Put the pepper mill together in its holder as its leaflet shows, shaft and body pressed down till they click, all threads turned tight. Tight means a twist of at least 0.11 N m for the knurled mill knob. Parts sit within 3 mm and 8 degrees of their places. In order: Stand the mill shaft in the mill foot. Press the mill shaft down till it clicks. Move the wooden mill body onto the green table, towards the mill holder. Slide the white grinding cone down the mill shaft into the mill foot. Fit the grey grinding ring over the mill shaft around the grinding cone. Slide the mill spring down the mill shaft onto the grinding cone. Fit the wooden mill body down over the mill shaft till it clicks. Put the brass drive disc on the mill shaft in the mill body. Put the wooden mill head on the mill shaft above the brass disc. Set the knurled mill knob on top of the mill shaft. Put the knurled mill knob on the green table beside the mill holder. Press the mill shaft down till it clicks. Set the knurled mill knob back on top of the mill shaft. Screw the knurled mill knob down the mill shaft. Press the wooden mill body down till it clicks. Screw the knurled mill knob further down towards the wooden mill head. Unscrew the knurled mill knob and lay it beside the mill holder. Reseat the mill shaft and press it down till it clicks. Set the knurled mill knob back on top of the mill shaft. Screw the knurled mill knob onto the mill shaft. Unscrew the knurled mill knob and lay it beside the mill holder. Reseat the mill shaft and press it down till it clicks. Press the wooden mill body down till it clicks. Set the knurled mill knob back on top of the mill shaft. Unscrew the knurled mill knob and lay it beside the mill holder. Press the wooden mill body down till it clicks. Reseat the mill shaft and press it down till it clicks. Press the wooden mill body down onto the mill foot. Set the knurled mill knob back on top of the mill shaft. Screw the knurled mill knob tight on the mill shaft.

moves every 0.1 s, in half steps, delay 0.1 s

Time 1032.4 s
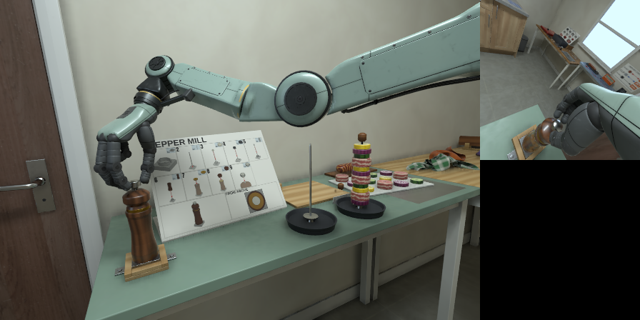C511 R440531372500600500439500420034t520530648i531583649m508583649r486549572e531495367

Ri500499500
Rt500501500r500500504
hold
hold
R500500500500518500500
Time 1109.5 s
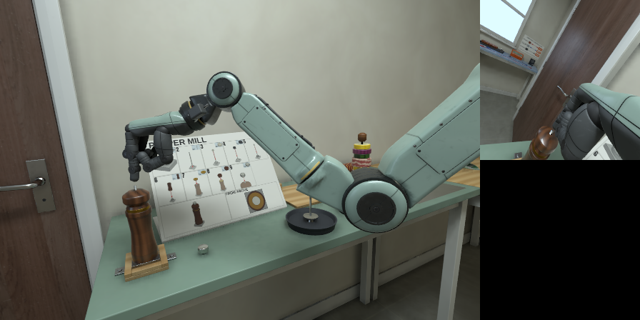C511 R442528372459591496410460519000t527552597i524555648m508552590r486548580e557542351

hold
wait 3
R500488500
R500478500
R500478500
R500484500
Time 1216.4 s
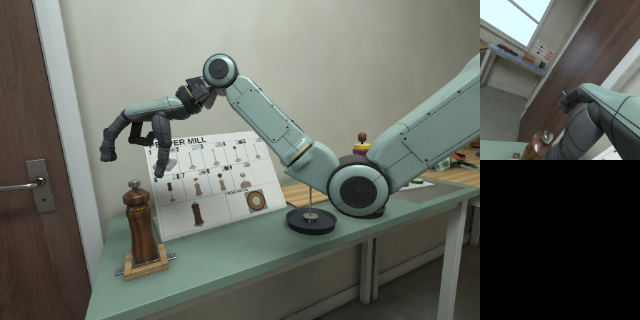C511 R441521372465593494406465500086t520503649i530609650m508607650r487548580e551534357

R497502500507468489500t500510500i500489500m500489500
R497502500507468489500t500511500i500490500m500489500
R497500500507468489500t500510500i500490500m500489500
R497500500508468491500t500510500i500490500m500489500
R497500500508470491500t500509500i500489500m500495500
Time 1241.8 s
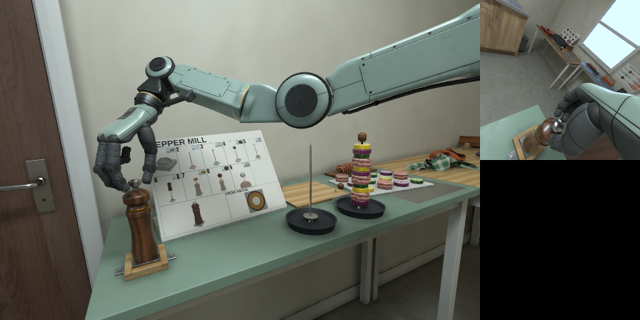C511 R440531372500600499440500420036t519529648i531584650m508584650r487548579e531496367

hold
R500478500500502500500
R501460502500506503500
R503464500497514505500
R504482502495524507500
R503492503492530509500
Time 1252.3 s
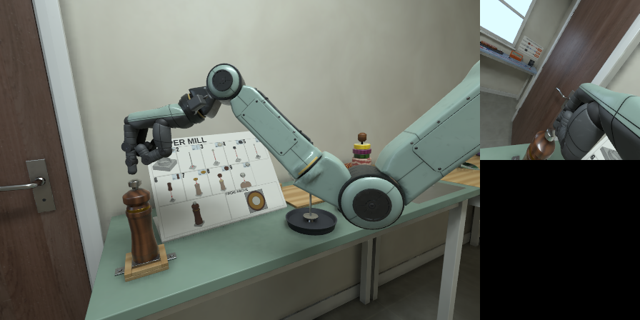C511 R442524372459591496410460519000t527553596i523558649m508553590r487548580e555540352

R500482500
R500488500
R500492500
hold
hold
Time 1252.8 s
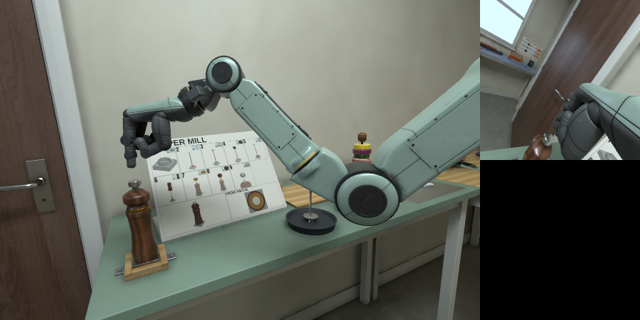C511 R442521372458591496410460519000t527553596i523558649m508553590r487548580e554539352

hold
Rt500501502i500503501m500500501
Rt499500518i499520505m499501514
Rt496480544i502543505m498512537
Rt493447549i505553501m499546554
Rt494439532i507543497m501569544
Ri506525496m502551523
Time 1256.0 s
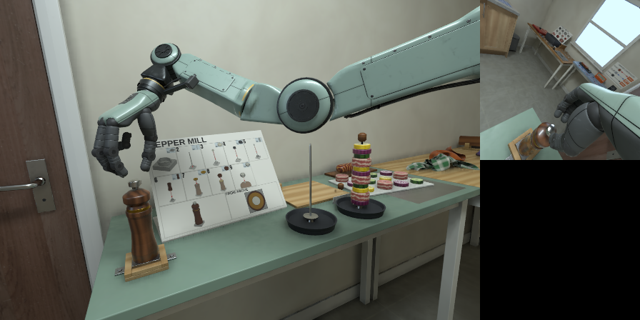C511 R441523372498600499435498424029t520533648i531581650m508581649r487548578e532498367

R500500500503492497500t500495501m500503501
R500498500502496499500
hold
hold
hold
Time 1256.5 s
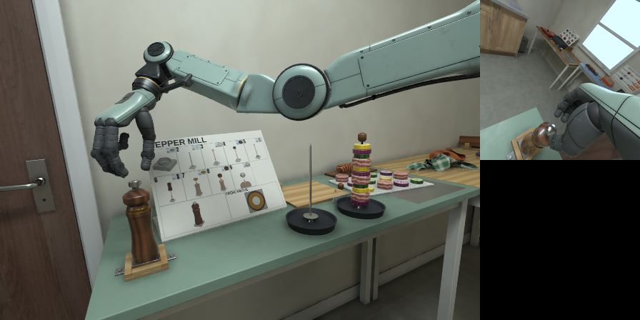C511 R441523372500600500440500420036t519528649i531583650m508583650r487548580e530492367

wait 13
R500508500
R500516500
R500524500
R500526500
R501524502
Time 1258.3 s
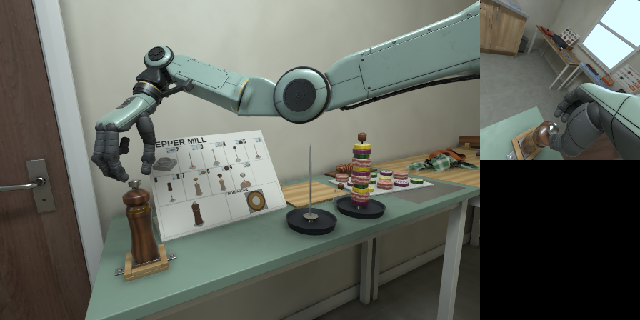C511 R441527372500600500439500420036t519528649i530583650m508583650r487548580e531495367

R501518502
R500512500
R500508500
R500504500
R500502500
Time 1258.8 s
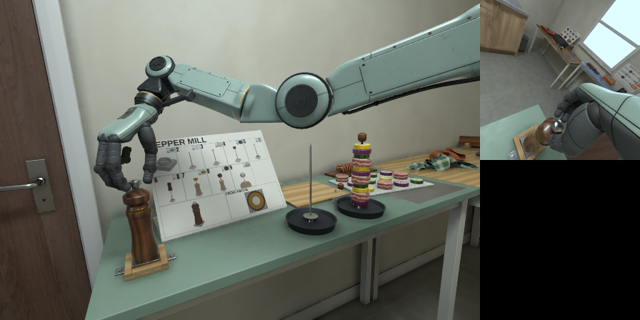C511 R441531372500600500440500420036t519528649i530583650m508583650r487548580e531496367

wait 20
R501500502
hold
hold
hold
hold
hold
Rt500505500i500498500m500497500
Ri500496500m500496500
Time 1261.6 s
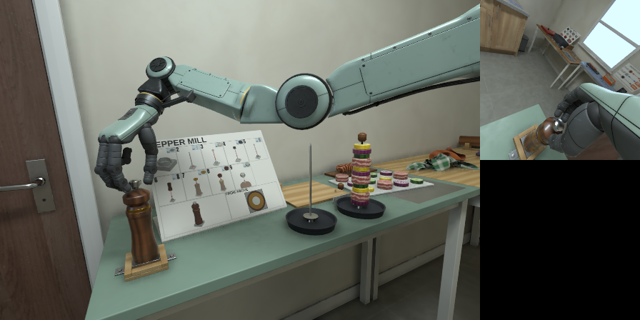C511 R441532372500600500440500420035t520529649i530583650m508583650r487548580e531496367

Rt500502500i500501500m500499500
Rt500503499i500499500m500499499r500500498
Rt500501500m500499500r499500500
Rt500502500i500499500m500499500r499500500
Rt500501500r500500499
Rt500502500m500499500r501500497
hold
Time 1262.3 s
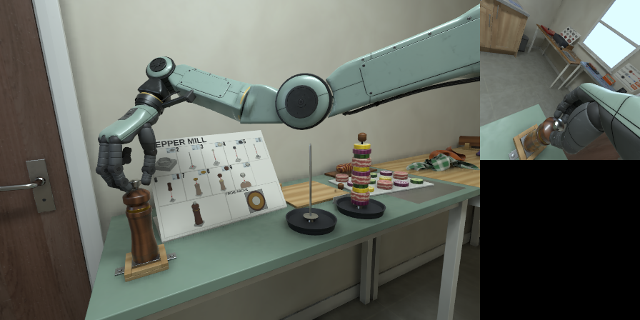C511 R441532372500600500440500420027t520534648i530581650m508580650r486548578e531496367

hold
Ri500498500m500498500r500500503
Ri500500501m500499500
Rt500501500i500499500r500500501
Rt500499500i500498500r500500501
Rt500501500m500499500
Rt499499500i500498500
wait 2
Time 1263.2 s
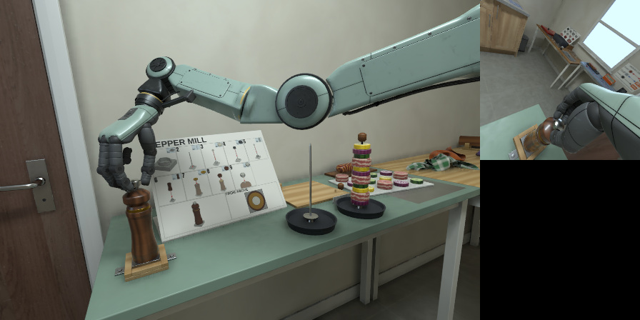C511 R441532372500600500440500420023t519535649i530578650m508577650r487548580e531496367

Rm500501500
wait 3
Rt500502500i500499500m500499500r500500498
Rt500501500r499500500
Rt500502500
Rt500502500i500499500r500500499
Rt501500500r501500500
Rt500502500i500499500m500499500r501500499
Ri500499500r500500498
hold
Ri500498500m500499500r500501498
hold
hold
Rt500505498i500497499m500498499r500500499
Rt500504499i500498499r500500498
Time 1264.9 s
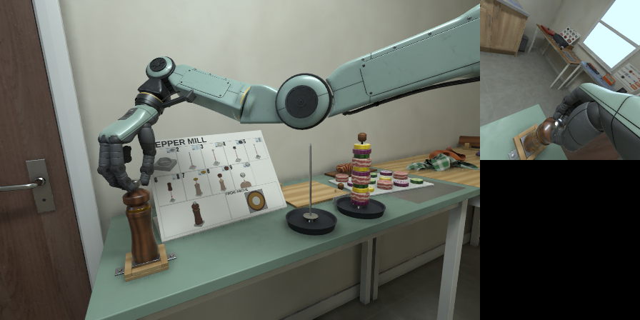C511 R441532372500600500440500420019t519537649i531575650m508576650r487549576e531496367

R500498500t501504499m500497499r500500497
hold
R500496500t501504499i499498500m500498500r500501498
hold
R500498500t500504499
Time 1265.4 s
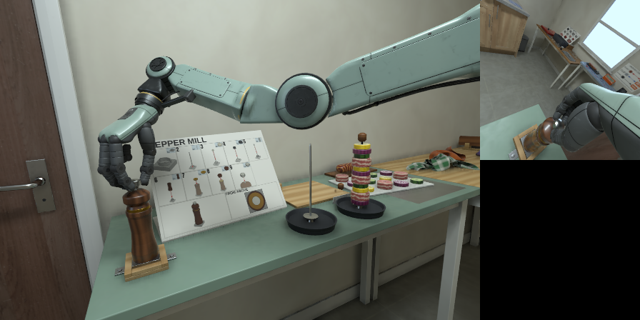C511 R441531372500600500440500420018t520538648i531575650m508575649r487549573e531496367

hold
hold
R500498500t500507499i500496499m500497499r500500499
R500496500t500508498m500496499r499501497
R500494500t501509498i500495499
Rr500501497
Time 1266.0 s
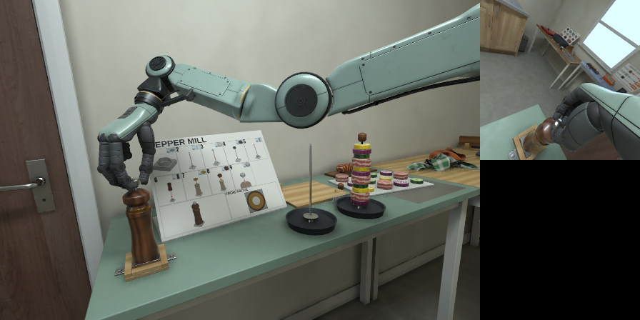C511 R441531372500600500440500420017t520539649i531575650m508575650r486551570e531496367

R500496500
R500496500i499495498m500495498r500500498
hold
hold
hold
hold
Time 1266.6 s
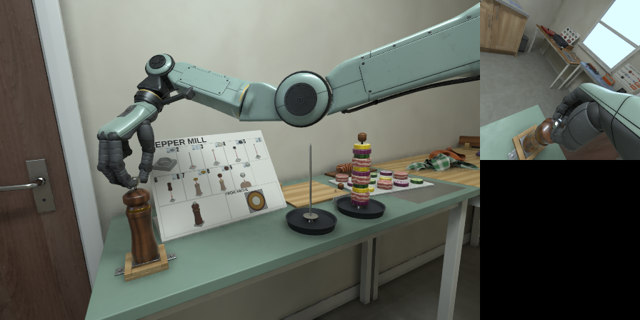C511 R441530372500600500440500420016t520539649i531574650m508574650r486551567e531495367

hold
hold
R500498500
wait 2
R503500500
R503502500
R500504500
R500504500
R500504500
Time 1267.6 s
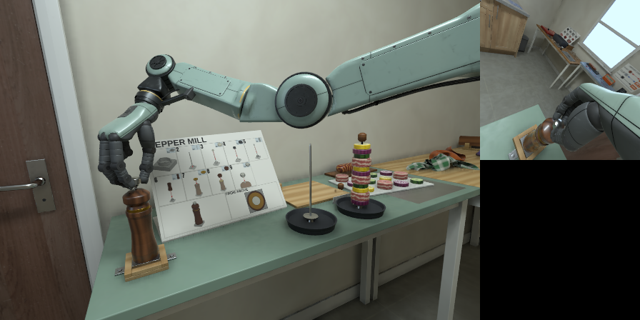C511 R441531372500600500440500420016t520539649i531574650m508574650r486551567e531496367

hold
R500500500
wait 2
Rt500505499i500498499m500498499
Rt500499500i500499500m500499500
Ri500501500m500501500
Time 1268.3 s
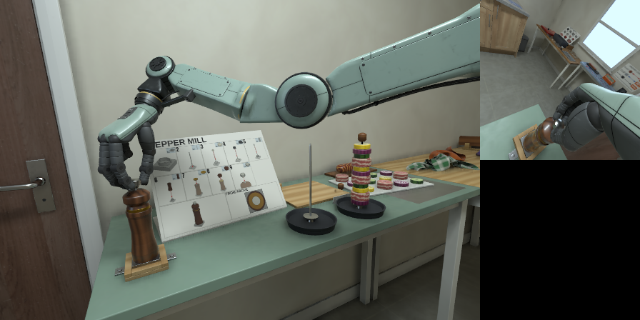C511 R441531372500600500440500420018t520538649i531574650m508575650r486551567e531496367

hold
Rt500500499i500502500m500502500
Rt500499500
Rt500495500i500505500m500505500r500500501
Rt500491500i500508500m500508500r500498506
Rr500499506
Rr500499506
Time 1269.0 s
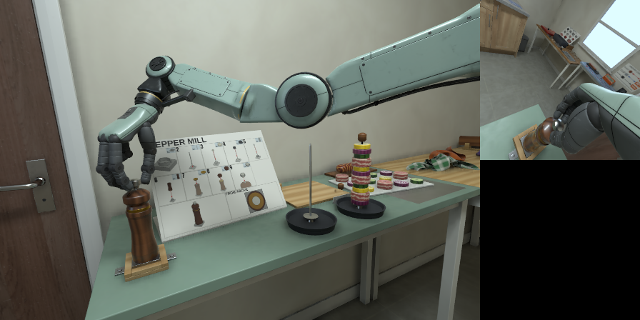C511 R441531372500600500440500420032t520531649i531582650m508582650r486550571e531496367

Rr500499506
Rr500499506
hold
hold
R500478500
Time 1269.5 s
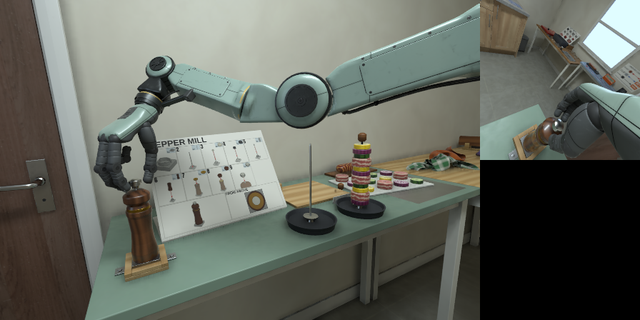C511 R441531372500600500440500420037t519528648i531584650m508584650r486549579e531496367

R500460500500506503500
R501464502497516505500
R504484502494524508500
R504492502492530509500
R504498502491532511500
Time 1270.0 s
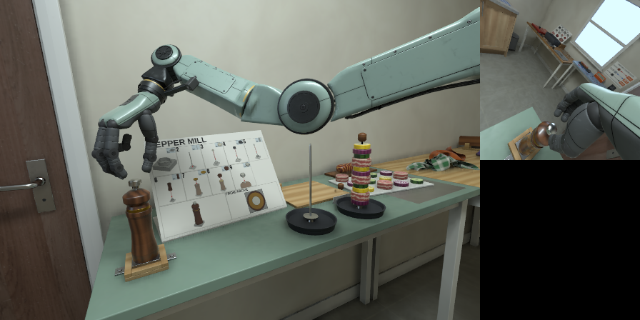C511 R441524372495600497429494430038t519528648i531584650m508584650r486549579e535504367

R503498500491532511500
R503496500492532509500
R503496500493532511500
R503498500492532512500
R503498500491532511500
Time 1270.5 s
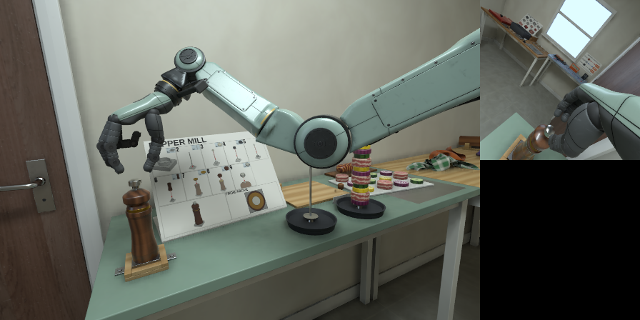C511 R441523372483598493412481456038t519528648i531584650m508584650r486549579e542520364

R503496500492532509500
R504496499493532511500
R503498497493532511500
R503498500492532509500
R503496500492532509500
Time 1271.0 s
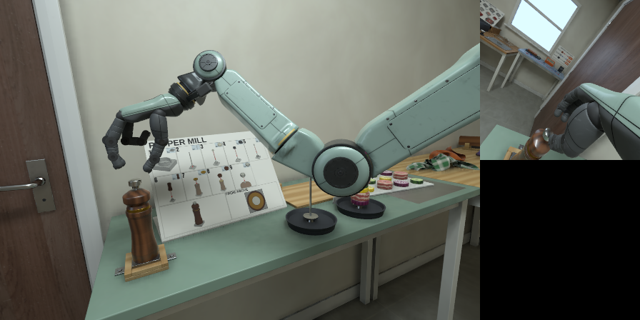C511 R441521372470595493406469487038t519528648i531584650m508584650r486549579e549531359

R503496500493530511500
R502496499493526511500
R502498499495522507500
R502498499497518505500
R502498499498514504500
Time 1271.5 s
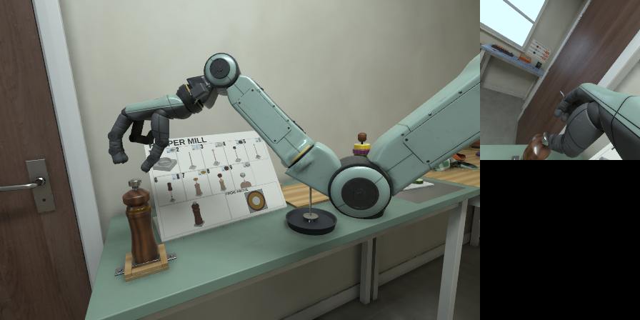C511 R442520373461592495408462512038t519528648i531584650m508584650r486549579e552537354

R500500500500508503500
R500500500498504501500
hold
hold
hold
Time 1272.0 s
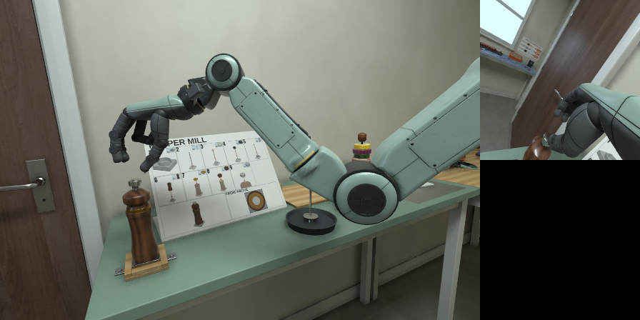C511 R442520372459591496410460519038t519528648i531584650m508584650r486549579e553538353

Rt518506501i501513501m500506502r500499502
Rt548530491i502540496m500532505r500499519
Rt561554473i503565484m499560499r497531557
Rt544571454i502569469m498584475r492592555
Rt503572446i501543475m497566468r492617520
Rt488546464i500519484r495589485
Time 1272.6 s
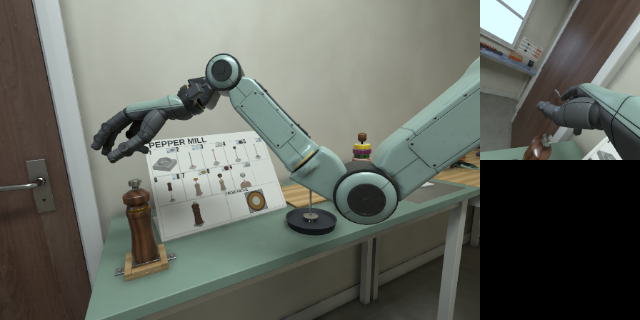C511 R442520372459591496410460519051t588589615i534658630m507661642r481605645e553538353

Rt491518486i500507492m499507494r499538479
Rt500498503i496492508m500489509r500511491
Rt498482513i489456529m499442527r501478514
Rt485467516i489416533m500392503r504416516
Rt469454509i494406518m502390458r508386476
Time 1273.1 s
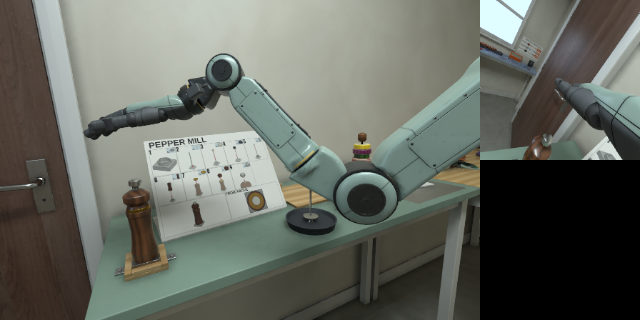C511 R442520372459591496410460519014t573611601i526643641m505644647r479654632e553538353

Rt459451494i499432501m503433445r507411445
Rt470465491i501465494m502480462r505464444
Rt483482492i500488497m501497489
Rt493495496i501496499m500499493r500500491
R500502500t498498499m500500494r500500497
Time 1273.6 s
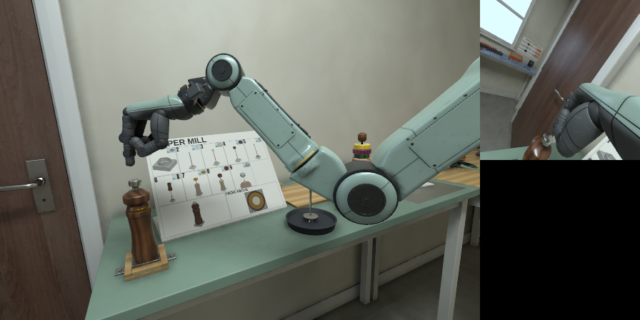C511 R442520372459591496410460519000t531555599i523560650m508552595r487548582e553538353

R500506500t498498499m500500496
R500512500i500497499
R500516500t498500498
R500516500
R500512500t499500499
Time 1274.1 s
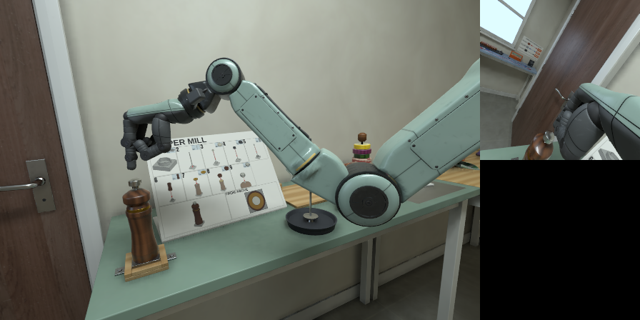C511 R442523372459591496410460519000t528553597i523558649m508552590r487548580e555540352

R500508500
hold
hold
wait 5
R503504500
R503508500
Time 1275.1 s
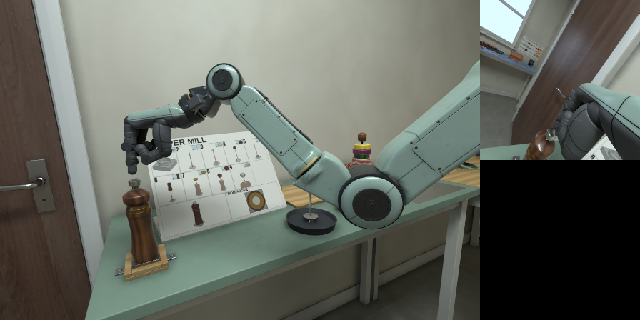C511 R442524372459591496410460519000t527553596i523558649m508552590r487548580e555541352

R501510502
R500508500
R500506500
R500504500
R500504500
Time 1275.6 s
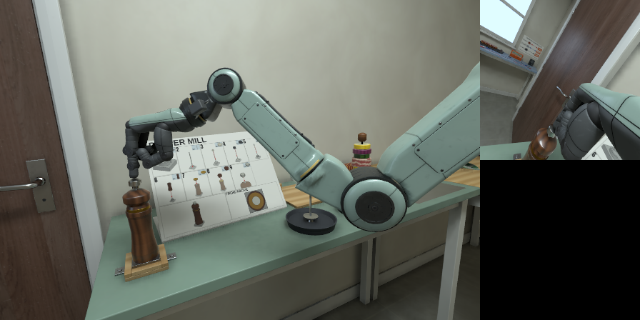C511 R442527373459591496410460519000t527553596i523558649m508552590r487548580e557542352

R498504501
R497504500
R497506500
R497508500
R500512500
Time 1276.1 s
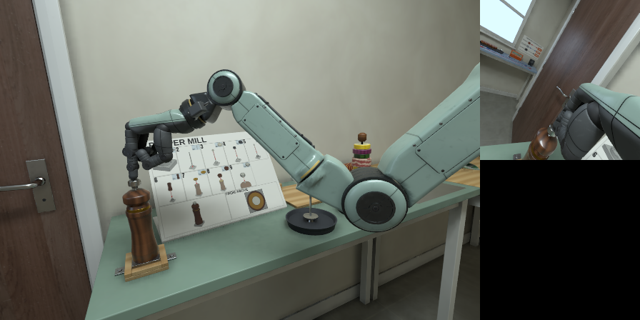C511 R441527373458591496411460519000t527553596i523558649m508552590r487548580e557542351

R500516500
R498520501
R497522500
R497526500
R497528500i501496499
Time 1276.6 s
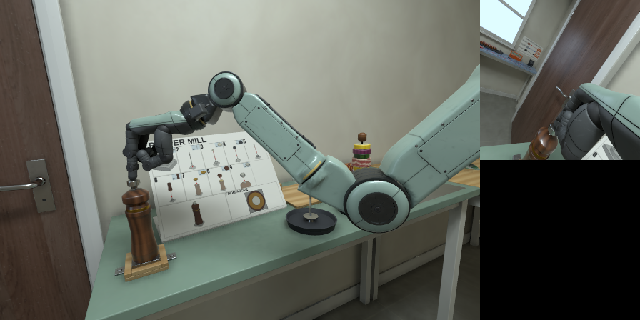C511 R442528373457590496411459519000t527553596i523560650m508552590r487548580e557542351

hold
R497526500i501494498
hold
hold
R497524500
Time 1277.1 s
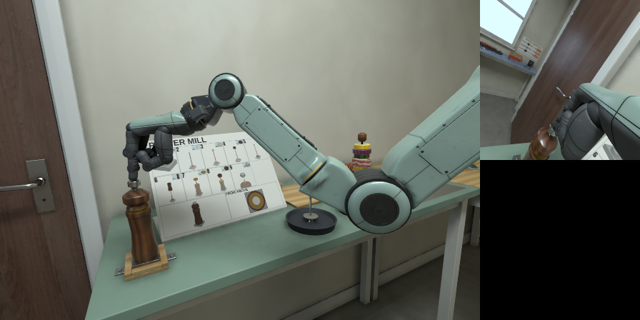C511 R441528373457590496411458519000t527553596i523558649m508552590r487548580e557542351

R498522501
R498516501
R498512501
R499508498
R499506498
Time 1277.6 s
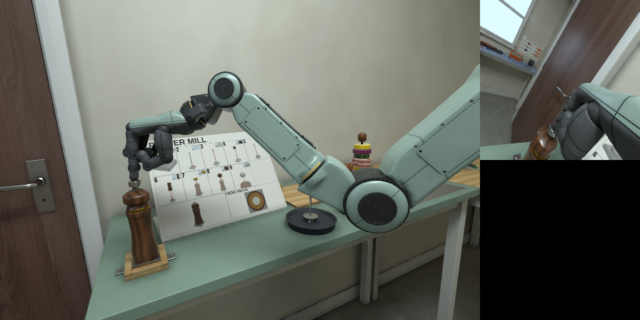C511 R442528373458591496411459519000t527552597i523556649m508552590r487548580e557542351

R500502500
R500500500
R500496500i500499500
R502492499
R502488499i500501500
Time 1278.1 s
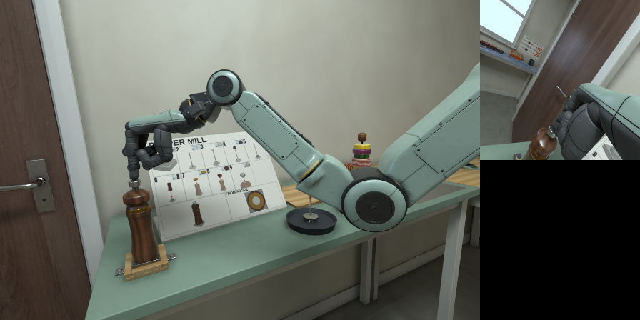C511 R442527373459591496410460519000t527552597i523556648m508552590r487548580e556541352

R500486500
R500490500i500502501
R500494500i500500501
hold
Ri499500500
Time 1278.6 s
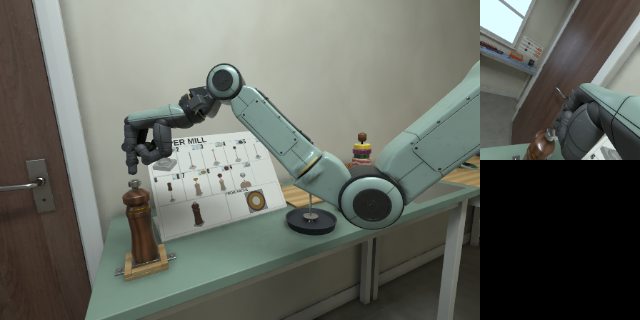C511 R442524372459591496410460519000t527553596i523557649m508552590r487548580e555540352

Ri500501500
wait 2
R500492500
R500484500
R500482500
R500486500
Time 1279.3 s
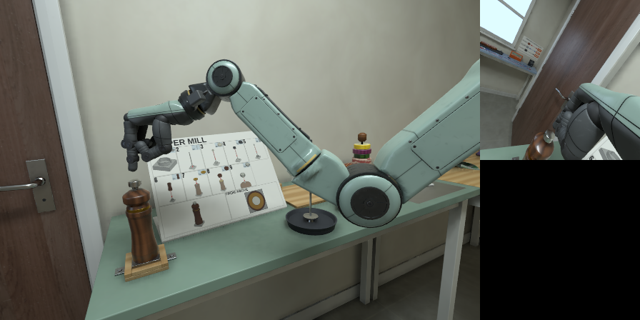C511 R442522372459591496410460519000t527552597i524556648m508552590r487548580e554539352

hold
hold
hold
Rt500501503i499506502m500500501
Rt499500518i499516504m499501513
Rt496481544i499544505m498512537
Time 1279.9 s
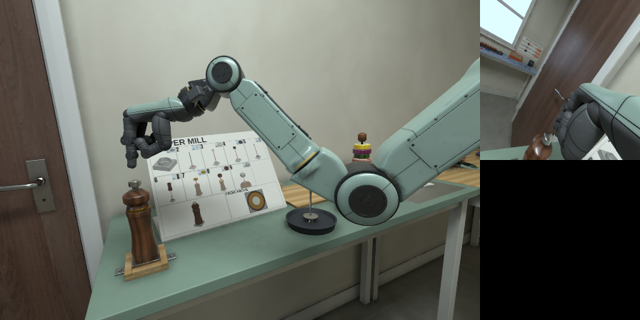C511 R442521372459591496410460519000t527553601i523562650m508552593r487548580e554539352

Rt493447548i504553502m499546554
Rt494440532i505547499m501569545
Rt497454509i507526497m502551523
Rt499479498i505517496m502529502
Rt500492498m501512499
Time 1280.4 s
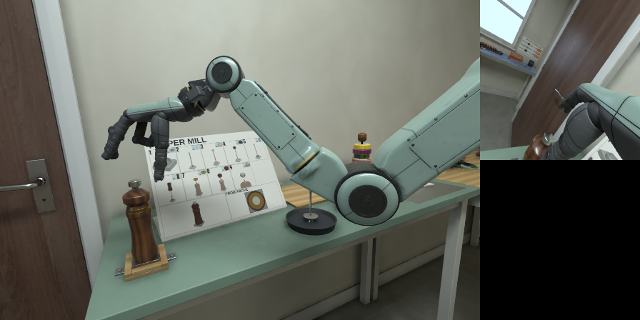C511 R442521372459591496410460519108t520490649i529619651m508617651r487548580e554539352

hold
Rm500505500
R500500500502496499500t499507501i500496501m500494500
R500500500503490497500t499511501i500492501m500489500
R498500501503484495500t500511501i500490500m500488500
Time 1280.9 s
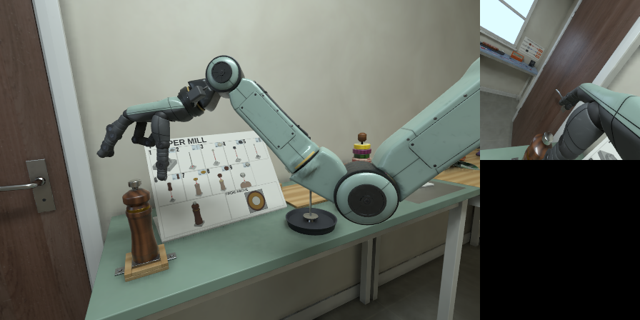C511 R442521372460591496409461515106t519494649i530618651m508619650r487548580e553538353

R498500501505478493500t500510500i500494499m500489500
R498500501506474492500t500510500m500490500
R497502500508470491500t500511500i500496499m500489500
R497502500507468489500t500511500i500493499m500489500
R497500500507470489500t500511500i500490500m500489500
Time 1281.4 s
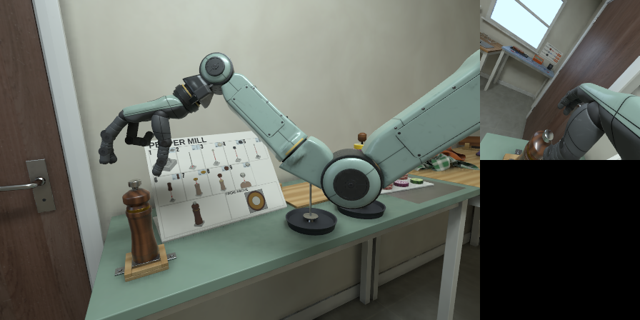C511 R441522372469595493406469489076t520510649i530608650m508602650r487548580e549531359

R497500500507470489500t500510500i500490500m500489500
R497502500507468489500t500509500i500489500m500489500
R497502500508468491500t500509500i500489500m500489500
R497502500508468491500t500509500i500489500m500495500
R497500500507470489500t500507500i500489500m500496500
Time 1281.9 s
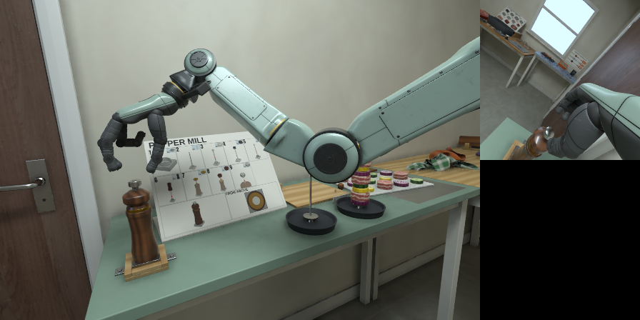C511 R441523372481598493411480458045t519524649i530591650m508586650r487548580e542520364

R497500500507470489500t500505499i500497499m500496499r500500499
R497502500508468488500t500499500i500499500m500499500r500500499
R497502497508468491500t500501500i501498500r499500500
R497500497508470491500t501509498i500494499m500496499r500500499
R499500498508474491500t500501500i500499500m500500501r500500501
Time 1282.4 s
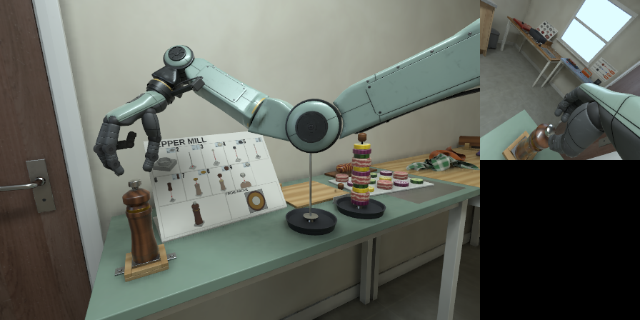C511 R441523372493600496427493432035t520530648i531584650m508583650r486548579e535505367

R499500498506478492500i500499500m500501500
R499502498505482493500i500501501r500500501
R499500498503486495500m500501500
R500500500503490497500
R500500500502494499500
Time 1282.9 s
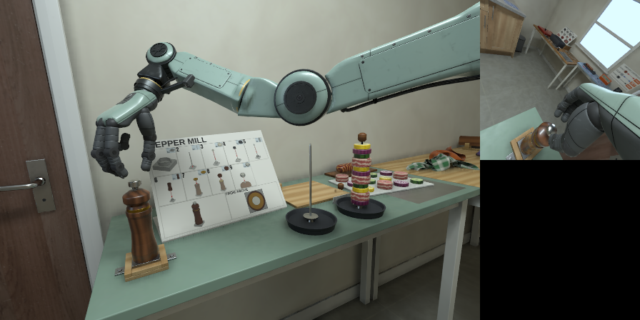C511 R441523372500600500439500421036t519529649i531584650m508584650r486548580e531494367

R500500500
hold
hold
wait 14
R500508500
R500516500
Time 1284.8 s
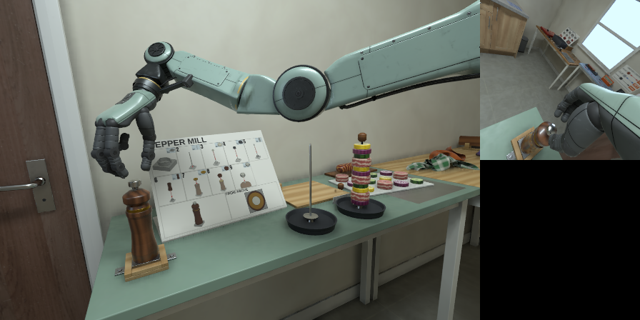C511 R441524372500600500440500420036t519529649i531584650m508584650r486548580e530493367

R500522500
R500524500
R500524500
R500520500
R500512500
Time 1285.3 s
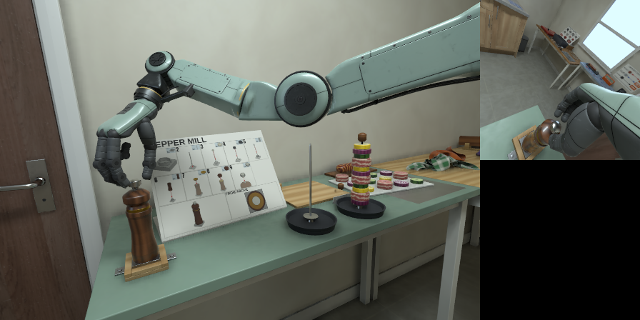C511 R441529372500600500440500420036t519529649i531584650m508584650r486548580e531495367

R500508500
hold
R500502500
hold
hold
hold
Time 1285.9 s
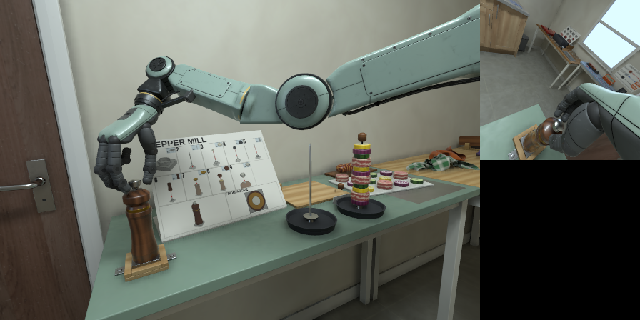C511 R441531372500600500440500420036t519529649i531584650m508584650r486548580e531496367

hold
hold
Rt500504500i500496500m500496500
Rt500502500i500499500m500499500r500500499
Ri500499500m500499500
Rt500502500i500498500m500498500
Rt500501500i500498500m500499500
Rm500499500r500500499
Ri500499500m500499500r500500501
Rt500501500i500499500r500500499
Rr500500501
Rm500499500
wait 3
